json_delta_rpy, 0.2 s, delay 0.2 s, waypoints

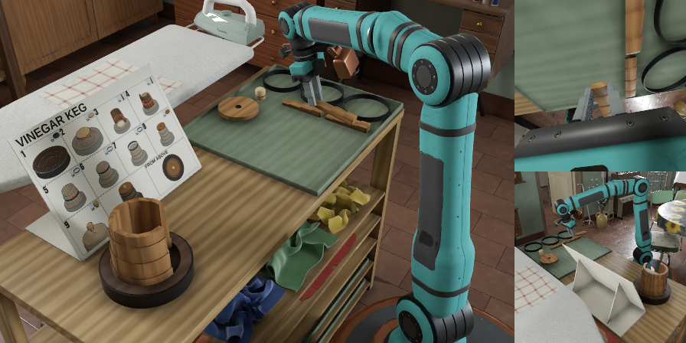R 594 -270 108, -30 -2 -95, 8 -100 -1, 25. Camera -172 965 938, 49 -63 -60, -79 -62 0

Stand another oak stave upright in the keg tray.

{"arm": {"position": {"x": 6.7, "y": 56.1, "z": 40.0}, "rotation": {"roll": 3.0, "pitch": -21.3, "yaw": 0.9}, "grip": 0.13}}
